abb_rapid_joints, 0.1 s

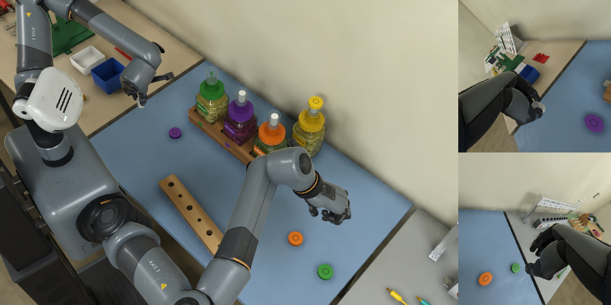R joints 112 112 -101 129 73 -84 82, 500 -419 250, -1 0 -100, 71 -70 -1, 26, tips 17 26 124, 25 68 124, 6 68 125, -13 40 66. L joints 135 82 -123 134 -85 98 -35, 357 234 159, 0 0 -100, -16 -99 0, 13, tips 17 -32 123, 25 -61 125, 6 -62 124, -14 -43 56. Torso joints 549. Base. Camera -1 -706 1207, 35 47 -81, 81 -58 1
T_ROB_R: MoveAbsJ [111.5,112.4,-100.6,129.2,73.3,-84.4,82.0], vmax, fine, tool0;
T_ROB_R: g_MoveTo 25.6;
T_ROB_R: Set_thumb [16.7,25.6,123.9];
T_ROB_R: Set_index [25.4,67.8,124.2];
T_ROB_R: Set_middle [5.6,67.7,124.7];
T_ROB_R: Set_ring [-13.1,39.8,66.2];
T_ROB_L: MoveAbsJ [134.6,81.6,-122.9,134.4,-85.0,98.5,-34.8], vmax, fine, tool0;
T_ROB_L: g_MoveTo 13.0;
T_ROB_L: Set_thumb [17.0,-32.1,123.3];
T_ROB_L: Set_index [24.8,-61.3,124.9];
T_ROB_L: Set_middle [5.6,-61.8,124.3];
T_ROB_L: Set_ring [-13.5,-42.6,56.5];
Set_torso [549.5];
Set_base [0.0,0.0,0.0];

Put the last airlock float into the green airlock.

T_ROB_R: MoveAbsJ [111.5,112.4,-100.6,129.1,73.4,-84.4,82.0], vmax, fine, tool0;
T_ROB_R: Set_thumb [16.5,25.1,123.9];
T_ROB_R: Set_index [25.1,67.0,124.2];
T_ROB_R: Set_ring [-13.2,40.6,65.5];
T_ROB_L: MoveAbsJ [137.5,79.9,-120.3,128.9,-84.6,97.8,-46.5], vmax, fine, tool0;
T_ROB_L: g_MoveTo 0.0;
T_ROB_L: Set_thumb [18.0,-41.8,120.4];
T_ROB_L: Set_index [24.8,-56.4,123.5];
T_ROB_L: Set_middle [5.6,-57.4,122.5];
T_ROB_L: Set_ring [-13.3,-41.8,57.1];
